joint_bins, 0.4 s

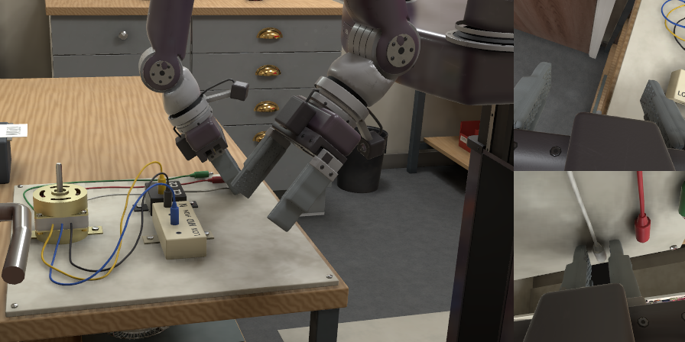R joints -8 56 33 80 12 43 3, 318 -124 18, -55 7 -83, -12 -99 -1, 22. L joints 11 25 46 129 -1 -60 0, 378 244 134, 63 10 -77, 16 -99 0, 94. Torso joints 816. Base. Camera 605 1031 459, -25 -91 -33, -97 25 4

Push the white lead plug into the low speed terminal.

128 128 128 128 128 129 128 0 128 128 128 128 128 128 128 255 128 128 128 128
